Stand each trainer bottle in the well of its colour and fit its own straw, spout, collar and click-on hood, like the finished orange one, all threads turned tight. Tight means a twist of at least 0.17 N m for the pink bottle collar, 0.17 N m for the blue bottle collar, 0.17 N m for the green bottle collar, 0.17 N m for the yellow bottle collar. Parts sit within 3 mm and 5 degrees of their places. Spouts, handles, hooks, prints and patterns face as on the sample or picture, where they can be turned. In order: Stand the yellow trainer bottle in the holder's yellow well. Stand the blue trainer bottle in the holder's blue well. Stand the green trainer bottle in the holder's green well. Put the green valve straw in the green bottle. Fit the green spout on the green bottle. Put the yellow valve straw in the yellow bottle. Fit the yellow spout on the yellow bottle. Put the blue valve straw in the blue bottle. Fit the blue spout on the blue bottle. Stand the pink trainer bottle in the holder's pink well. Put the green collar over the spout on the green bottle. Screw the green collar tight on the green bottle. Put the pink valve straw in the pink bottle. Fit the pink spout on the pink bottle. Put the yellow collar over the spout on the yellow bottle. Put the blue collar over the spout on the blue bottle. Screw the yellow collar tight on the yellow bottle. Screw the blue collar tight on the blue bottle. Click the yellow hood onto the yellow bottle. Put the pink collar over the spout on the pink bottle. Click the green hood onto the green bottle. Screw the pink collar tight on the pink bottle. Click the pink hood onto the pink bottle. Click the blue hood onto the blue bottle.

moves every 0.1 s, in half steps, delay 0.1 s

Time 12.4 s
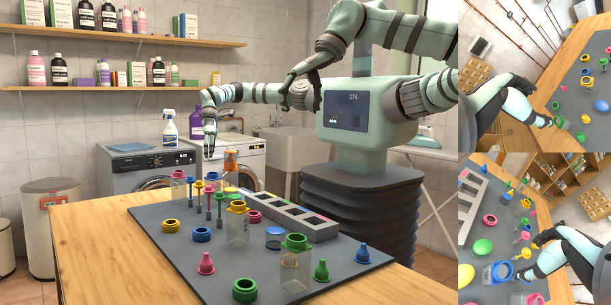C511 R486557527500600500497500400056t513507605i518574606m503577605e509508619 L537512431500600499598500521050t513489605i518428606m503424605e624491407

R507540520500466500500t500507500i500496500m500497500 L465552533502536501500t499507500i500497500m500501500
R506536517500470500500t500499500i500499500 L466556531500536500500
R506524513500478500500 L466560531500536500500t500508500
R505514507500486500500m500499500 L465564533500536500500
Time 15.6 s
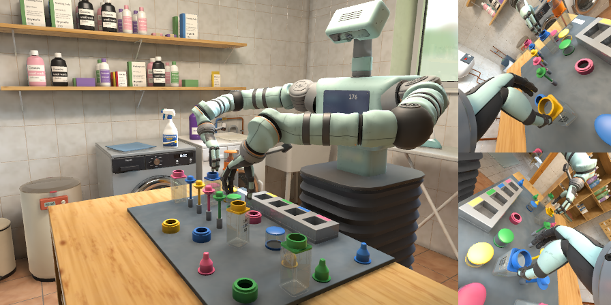C511 R487567531500600500526500404053t513506605i518572606m504573605e509514619 L507567456500600500571500429054t513494605i518427606m504427605e592515418

hold
R501506498 L502508501
R500516500 L500518500
R502522501 L500524500
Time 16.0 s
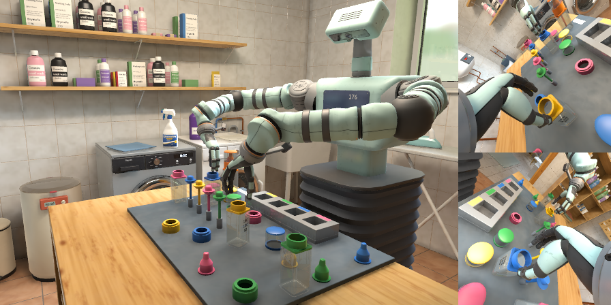C511 R487569531500600500526500404053t513506605i518572606m504573605e509515618 L507568456500600500571500429054t513494605i518427606m504427605e592516419

R503524499t500502500i500498500m500497500 L502526501t500499500i500501500m500503500
R503518499502500501500t500508500i500492500m500492500 L503522499t500493500i500506500m500508500
R502512501t500512500i500489500m500488500 L503514499t500489500i500510500m500512500
Rt500511500i500489500m500488500 Lt500490500i500510500m500512500
